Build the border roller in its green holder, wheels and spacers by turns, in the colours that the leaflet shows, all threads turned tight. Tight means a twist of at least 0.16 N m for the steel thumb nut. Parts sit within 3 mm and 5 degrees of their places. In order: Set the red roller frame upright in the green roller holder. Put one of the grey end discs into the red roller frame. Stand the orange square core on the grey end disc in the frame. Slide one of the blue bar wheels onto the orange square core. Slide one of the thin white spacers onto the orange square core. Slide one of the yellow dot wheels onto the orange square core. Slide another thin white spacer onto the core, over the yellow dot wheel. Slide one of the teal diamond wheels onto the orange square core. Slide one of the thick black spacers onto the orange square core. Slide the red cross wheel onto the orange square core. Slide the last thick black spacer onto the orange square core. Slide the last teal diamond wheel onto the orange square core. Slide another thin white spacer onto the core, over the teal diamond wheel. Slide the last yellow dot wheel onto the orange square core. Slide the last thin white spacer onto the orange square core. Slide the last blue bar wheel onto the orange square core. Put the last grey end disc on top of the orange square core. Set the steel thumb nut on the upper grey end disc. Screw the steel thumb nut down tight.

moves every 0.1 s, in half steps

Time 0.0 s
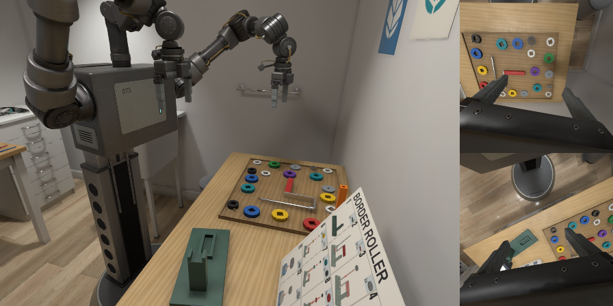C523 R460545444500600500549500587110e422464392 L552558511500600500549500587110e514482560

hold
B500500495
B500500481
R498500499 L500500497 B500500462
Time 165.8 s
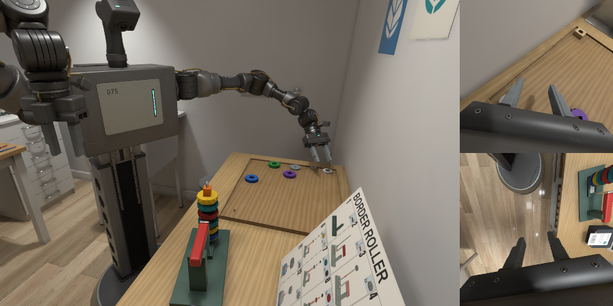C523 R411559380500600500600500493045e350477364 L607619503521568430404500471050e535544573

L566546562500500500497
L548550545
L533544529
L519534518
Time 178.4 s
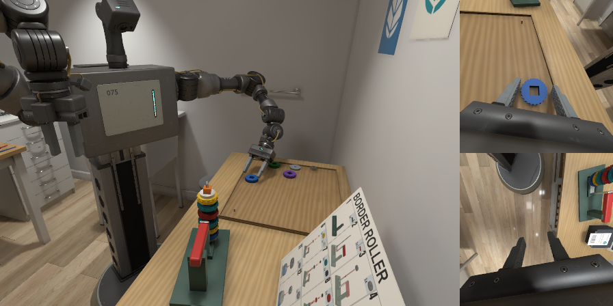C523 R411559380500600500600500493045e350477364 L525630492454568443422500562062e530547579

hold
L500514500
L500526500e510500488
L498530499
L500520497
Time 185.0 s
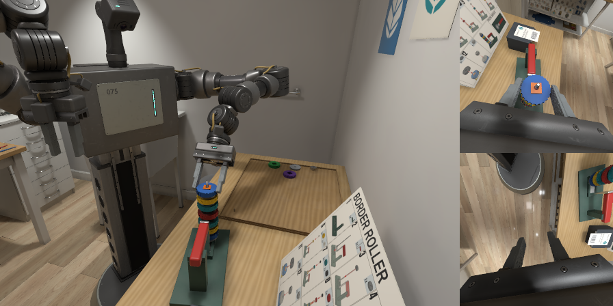C523 R410559380500600500600500493045e350477364 L486591396481568429403499525056e543532489

L500500503
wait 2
L499500502500500500510
L499500502500500500509
hold
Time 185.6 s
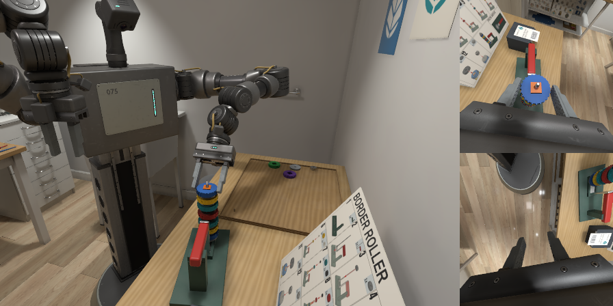C523 R411559380500600500600500493045e350477364 L486591396481568429403499525065e543532489

hold
L504496511
L507490532
L519484559e517484558
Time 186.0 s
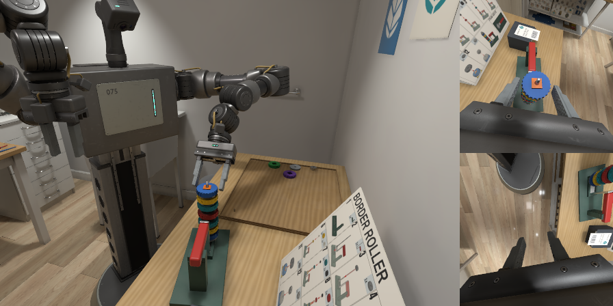C523 R410559380500600500600500493045e350477364 L487591398481568429403499525065e543531491

L531486585e523484589
L550496600
L564512602
L572524598
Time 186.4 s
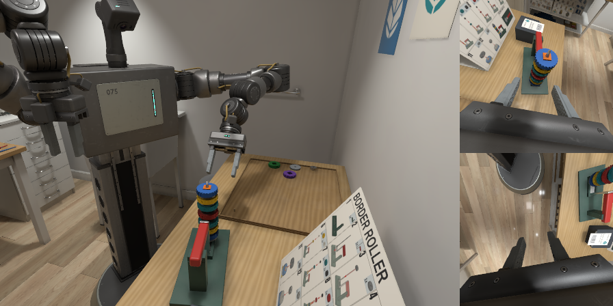C523 R410559380500600500600500493045e350477364 L497590418481568429403499525065e548531511

L576530593
L576530593501500498497
L575530595e485524635
L572530595
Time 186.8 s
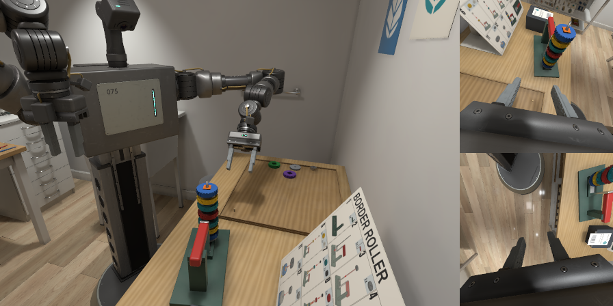C523 R411559380500600500600500493045e350477364 L511596436482569429403500525062e548538538

L575530595
L576530593
L578528595
L576528593
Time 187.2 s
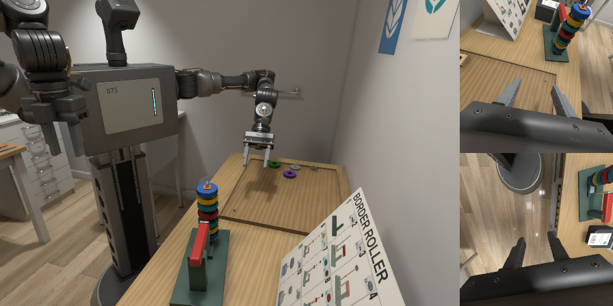C523 R411559380500600500600500493045e350476364 L524601451482568429403500525062e541541562

L575530595
L575530595
L576530593500498500500
L576528593500498500497
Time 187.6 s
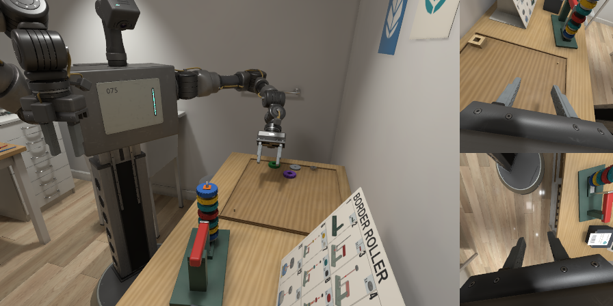C523 R411559380500600500600500493045e350476364 L540607471482568429403500524062e532543577

L576530593
L575530595
L576530593e480506525
L574528592e486506517
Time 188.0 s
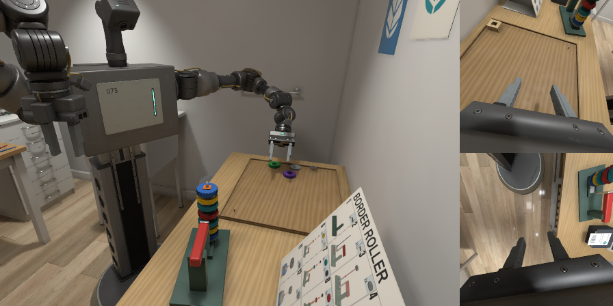C523 R411559380500600500600500493045e350476364 L553612487482568429403500524059e527543584

L574528592e494506508
L576528593e500502500
L576530593
L571534590
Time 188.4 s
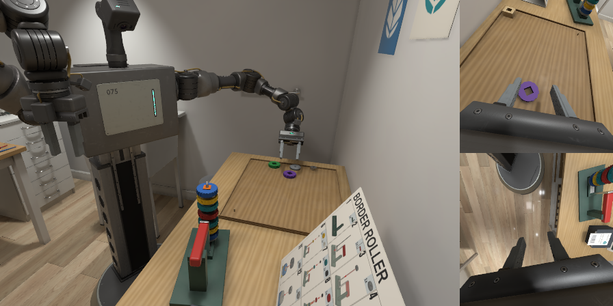C523 R411559380500600500600500493045e350477364 L569618507482568429403500524059e526544585

L565538582
L552544569
L539548550
L526544532
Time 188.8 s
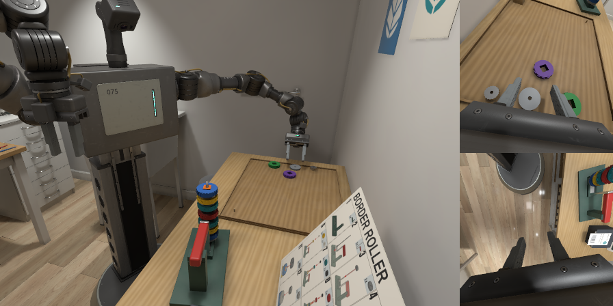C523 R411559380500600500600500493045e350477364 L578626520482568429403500524059e530546579

L515534520
L508518509
L503508505
hold
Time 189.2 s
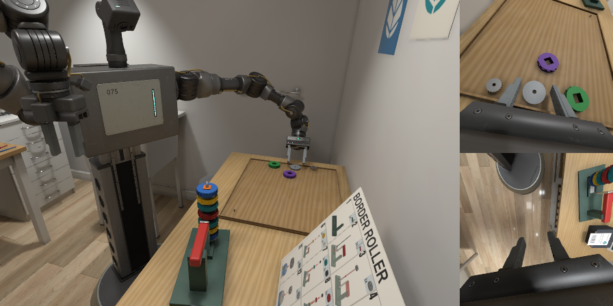C523 R411559380500600500600500493045e350477364 L580630522482568429403500524059e532548577

hold
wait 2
L500514500
L499528502
L497532500
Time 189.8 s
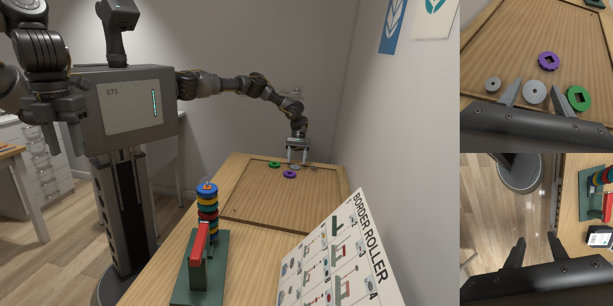C523 R410559380500600500600500493045e350477364 L580631522482568429403500524059e533549576

L500522500
L502512501
hold
hold
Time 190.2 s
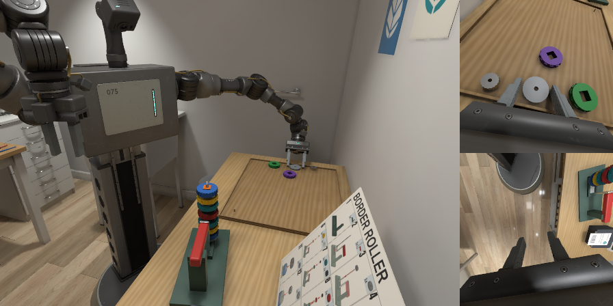C523 R411559380500600500600500493045e350477364 L580635522482568429403500524059e533550575

hold
L498500499500500500460
L500500500500500500460
L500500500500500500460
L500500500500500500460
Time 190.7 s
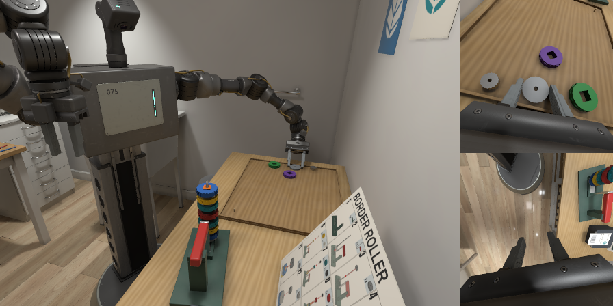C523 R411559380500600500600500493045e350477364 L580635522482568429403500524051e533550575

L498500499500500500490
L498500499500500500490
L500488500500500500490
L500466500
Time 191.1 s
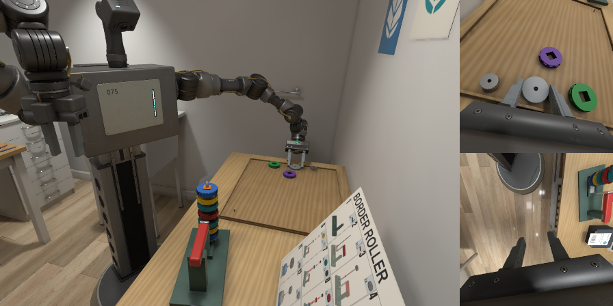C523 R411559380500600500600500493045e350477364 L580634522482568429403500524051e533550575

L490444487
L472432464
L453434438
L439444419500502500500
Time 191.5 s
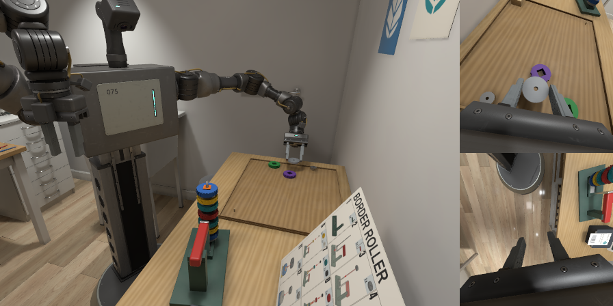C523 R411559380500600500600500493045e350477364 L576624516483568429403500524051e529545581

L434456410
L431460407
L430460406499502502500
L431460407499504502500
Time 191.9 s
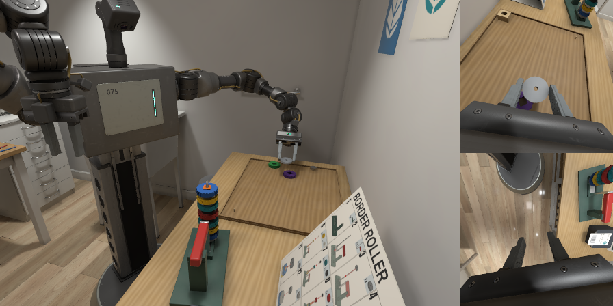C523 R411559380500600500600500493045e350477364 L561615496482569430403500525051e526543584

L431460407
L431460407
L430462406500502500500
L431460407
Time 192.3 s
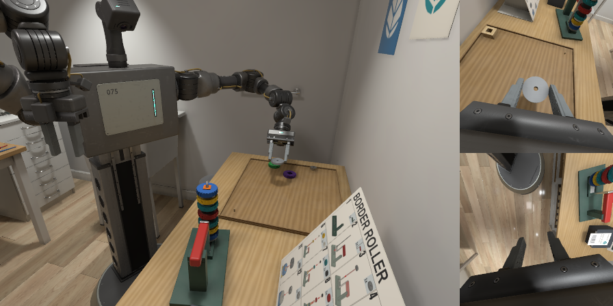C523 R411559380500600500600500493045e350477364 L548608479481569430404500526051e529543581

L431460407498502499500
Re500500500 L431460407498502499500e535496451
L430462406
L431460407500504500500
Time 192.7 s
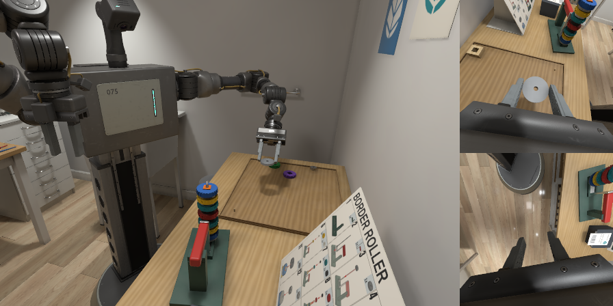C523 R411559380500600500600500493045e350477364 L535600461480568430404500527051e535543572

L431462407
L431460407
L431460407499502502500e541486406
Re501500498 L428460408e537480395
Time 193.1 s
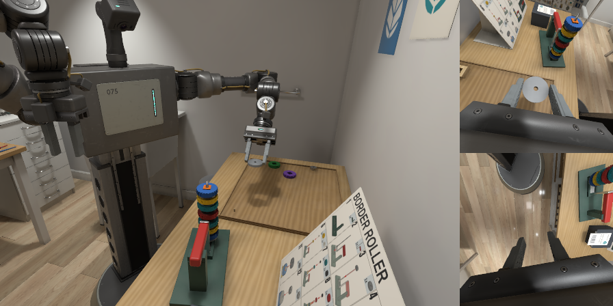C523 R411559380500600500600500493045e350477364 L522593443479568430404500529051e543542556

L431462407500502500500e533478387
L431462407500502500500e527476382
L431460407e519472379
L431460407500502500500e510466374
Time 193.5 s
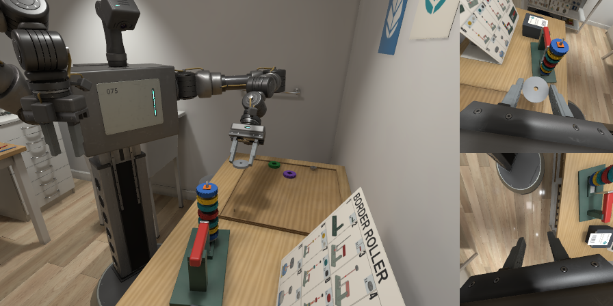C523 R411559380500600500600500493045e350477364 L508585426478568431405499530051e549537534

L431462407e503464376
L431462407498502499500
L431468410498502499500
L436478414
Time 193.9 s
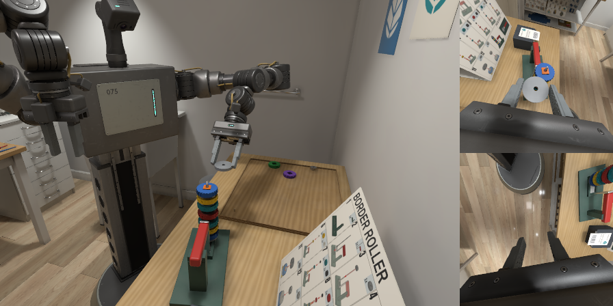C523 R411559380500600500600500493045e350477364 L497579410477568431405500531051e548530509

L444494426
L454506439
L467512458
L479512472
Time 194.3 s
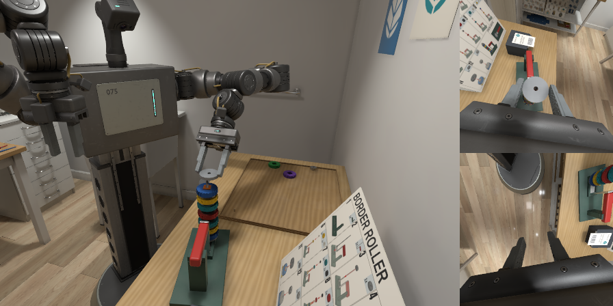C523 R410559380500600500600500493045e350477364 L488580398477568431405500532051e544530493

L489508485
L495504493
hold
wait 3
L500506500502500501500
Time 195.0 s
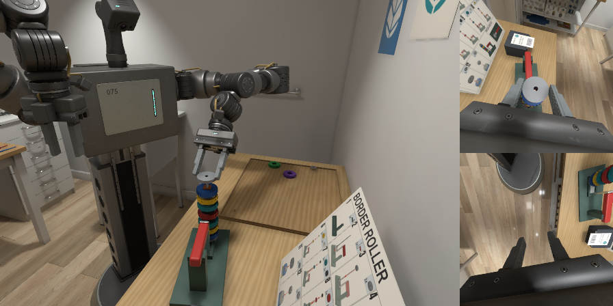C523 R411559380500600500600500493045e350477364 L486581396477568431405500532051e543530490

L502514501
L500524503
L500528503e502512501
L499526502e502510501
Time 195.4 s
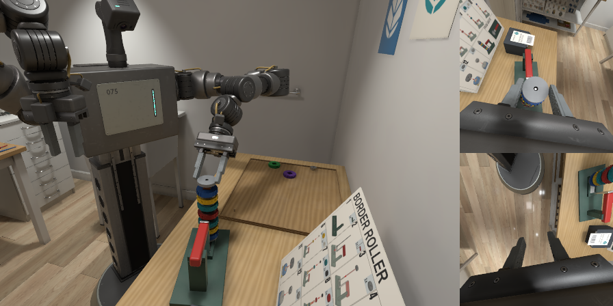C523 R410559380500600500600500493045e350477364 L486584396477569431405499532051e543533490

L500520500e502510501
hold
hold
hold
L500500500500500500510
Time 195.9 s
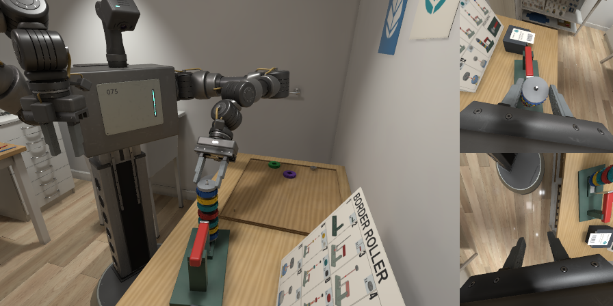C523 R411559380500600500600500493045e350477364 L486587396477568431405499532051e543534490

L499500502500500500508
hold
hold
L502498504
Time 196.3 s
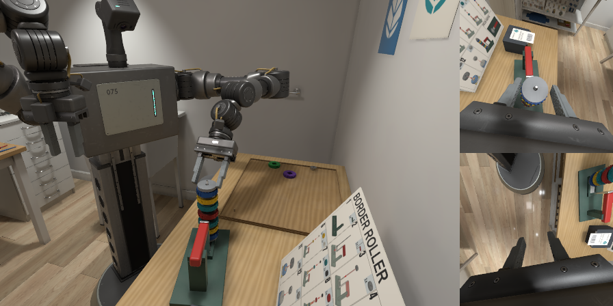C523 R411559380500600500600500493045e350477364 L486587396477568431405499532059e543534490

L508494519
L515488541
L531486569503500500500
L546490589506498499497
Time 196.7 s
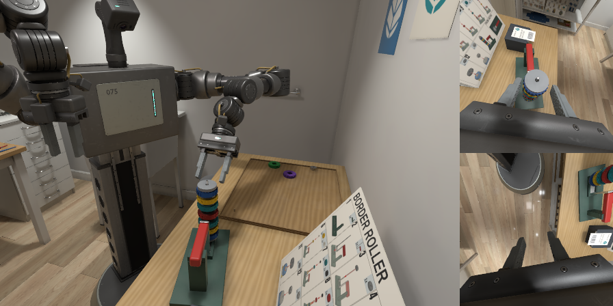C523 R410559380500600500600500493045e350477364 L489585403477569431405500532059e546533497

L565504595511496499500
L579520590515494497500
L585530585520494498500e508494592
L585534585521494497497
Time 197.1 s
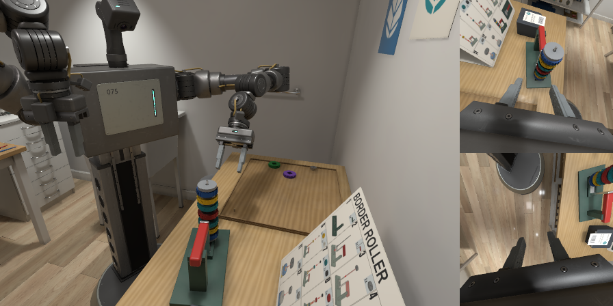C523 R411559380500600500600500493045e350477364 L503588420480575437404498528056e549532516

L587534587521492497500
L587534587519492495500
L588534588520492498500
L585534585520492498497
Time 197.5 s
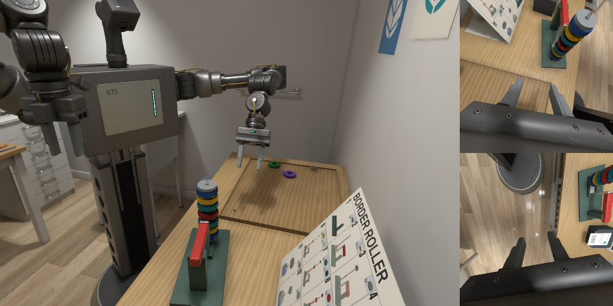C523 R410559380500600500600500493045e350477364 L519594436484583446403497523053e548533533

L585532585520492498500e491500568
L585532585519492495500e489496558
L587532587519492495500
L587532587519492495496
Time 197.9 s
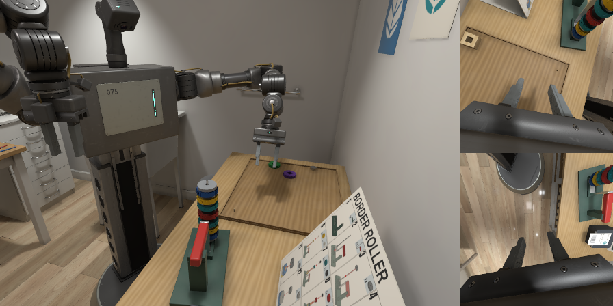C523 R410559380500600500600500493045e350477364 L536601453489589456402496518050e546534545

L587532587520492498500
L585532585520492498500
L584532587521492497500
L584532587519492495497
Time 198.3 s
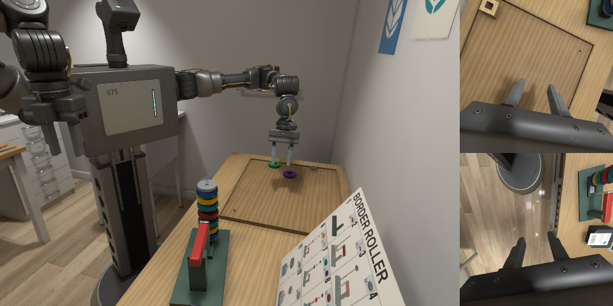C523 R411559380500600500600500493045e350477364 L552607469492594467401495512046e545535552

L584532587519492495500
L585532585519492495500e497496510
L586530584519492495500
L588530585519492495496
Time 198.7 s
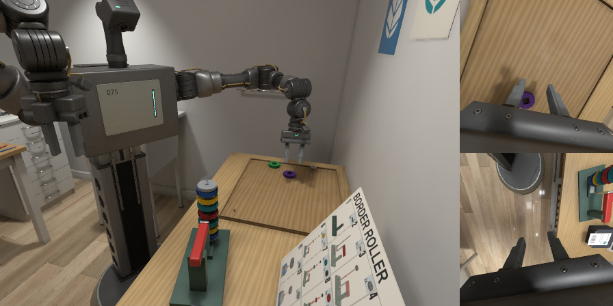C523 R411559380500600500600500493045e350477364 L568613486495597478400497507043e544535554

L585530585519492495500e503492490
L585532588521492497500e506488479
L587530587519492495500e508488471
L585532585519494495497
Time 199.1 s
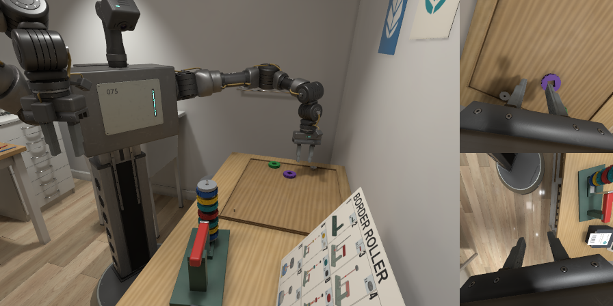C523 R411559380500600500600500493045e350477364 L584619503497599490400497501039e545534551

L579534577517494496500
L569540567514496496500
L553544552510496498500
L539544535505498497500
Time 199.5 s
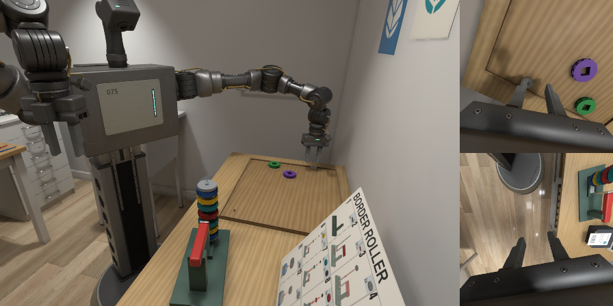C523 R411559380500600500600500493045e350477364 L597626516499600499400499498036e547537544

L525536520
L514526514
hold
L502504501
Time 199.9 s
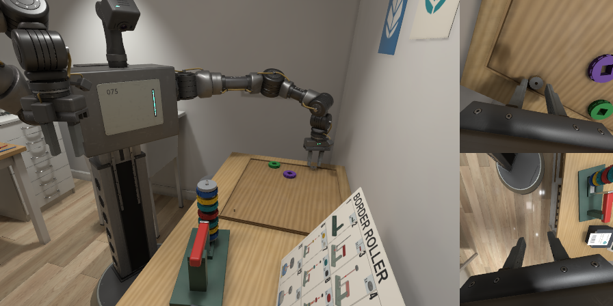C523 R411559380500600500600500493045e350477364 L601632520500600500400500497036e548540541

hold
hold
hold
L500514500
L500528500
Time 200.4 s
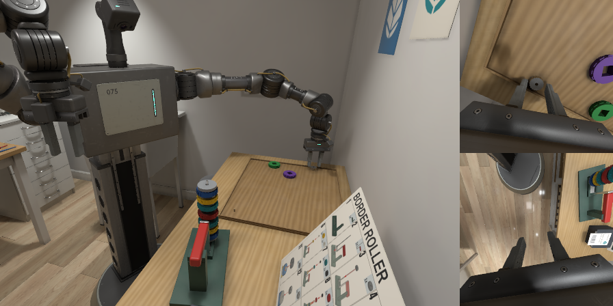C523 R410559380500600500600500493045e350477364 L601633519500600500400500497036e548541541

L500532500
L501520498
L500510500
L500504500
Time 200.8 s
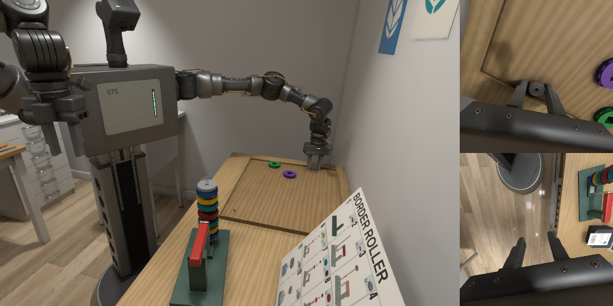C523 R411559380500600500600500493045e350477364 L601637519500600500400500497036e548543540

hold
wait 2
L500500500500500500464
hold
hold
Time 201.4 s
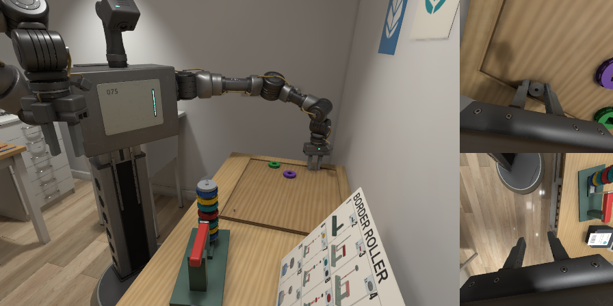C523 R411559380500600500600500493045e350477364 L601637519500600500400500497029e548543540

hold
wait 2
L500488500
L498466499
L487444487500494500500
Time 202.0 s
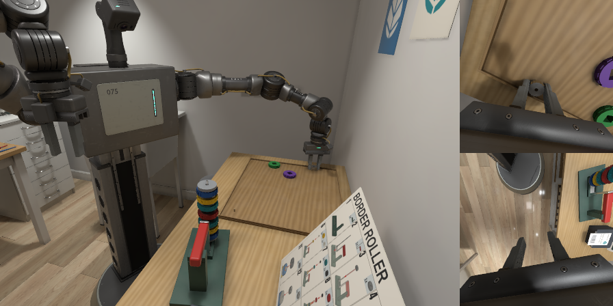C523 R411559380500600500600500493045e350477364 L601635519500600500400500497029e548542540

L467432465500484500500
L443434440500472500500
L427446425500464500500
L419458416500460503500e496466505
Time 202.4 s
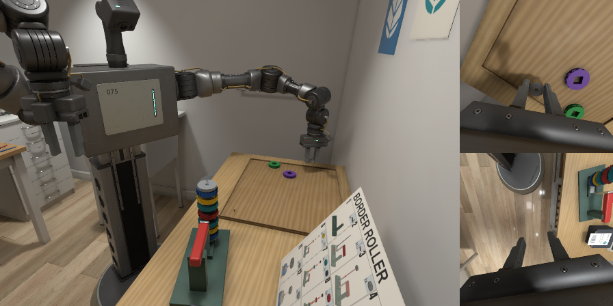C523 R410559380500600500600500493045e350477364 L592623510501600500402501482029e546536546

L418464414500460503500e499466492
L416464413500460503500e501460480
L416464413499458502500e503468471
L416464413499458502500e503464461
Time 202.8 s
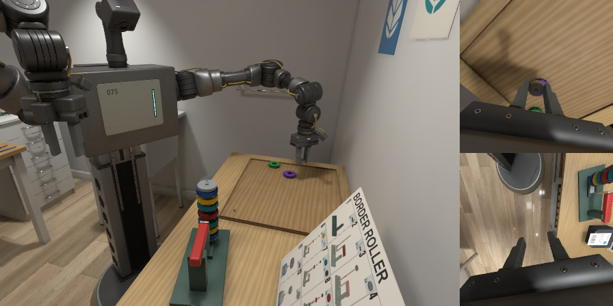C523 R411559380500600500600500493045e350477364 L577616494500600500410500457029e546529543

L416464413499458502500e503466458
L416462413502458501500e503462443
L416462413502458501500e501458436
L416464413500458503500e499460432
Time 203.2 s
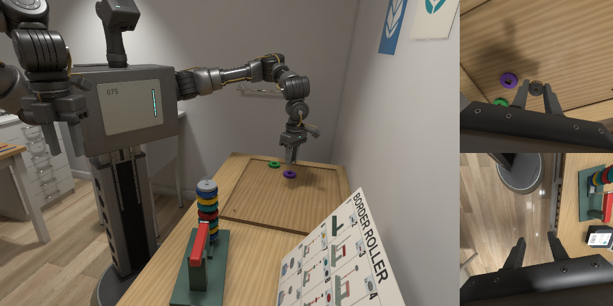C523 R411559380500600500600500493045e350477364 L561609478500600500425501434029e547522533

L416464413499458502500e494456428
L416464413499458502500e491454423
L418464414500458500500e488458417
L418462414500458500500e484464415
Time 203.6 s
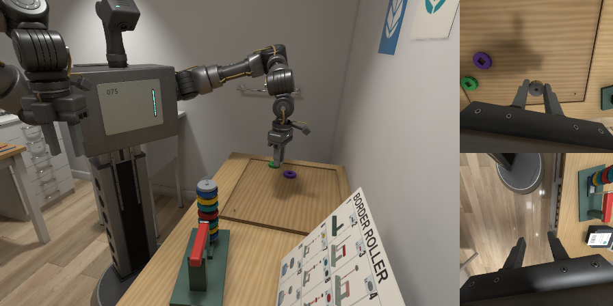C523 R411559380500600500600500493045e350477364 L545602461500600500446500416029e545514519

L418464414500458500500e476456413
L418462414499458502500e470454411
L416462416499458502500e467460411
L416462416499458502500
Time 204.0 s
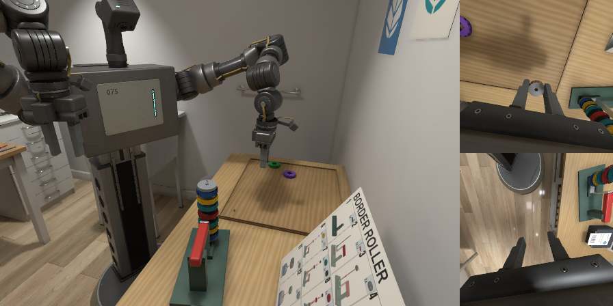C523 R411559380500600500600500493045e350477364 L529595445500600500471500404029e540506502

L419464416500458500500
L419464416502458501500e447462410
L419464413500458500500e439458411
L418462414500460500500e438464415
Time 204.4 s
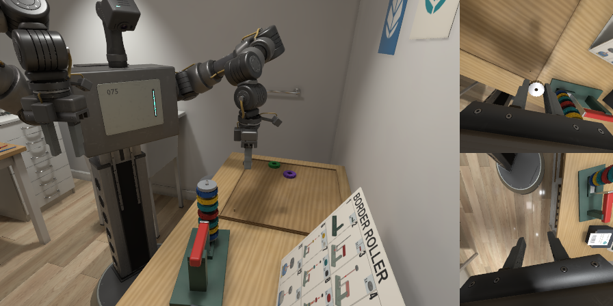C523 R411559380500600500600500493045e350477364 L514589429500600500499500400029e531500485

L418462414500460500500e441482418
L419464416499460502500e434482420
L418466414499458502500e421474423
L421470417500462500500e417476427
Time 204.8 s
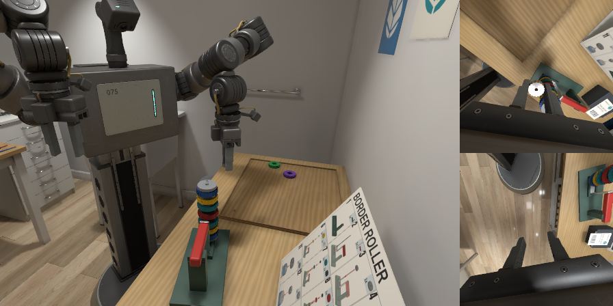C523 R411559380500600500600500493045e350477364 L498582412500600500526500403029e518495469

L424480422500470500500e423490429
L433494430498480499500
L446508443498488499500
L462514458
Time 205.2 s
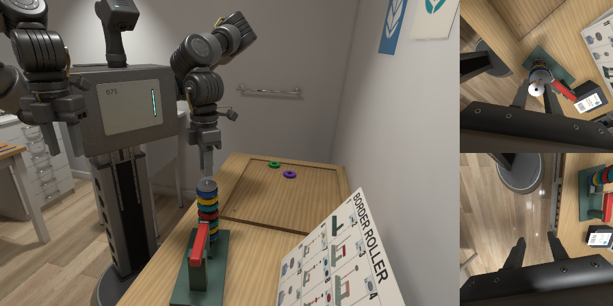C523 R410559380500600500600500493045e350477364 L485580399500600500540500408029e504495457

L476512473
L486508486
L492504494
hold
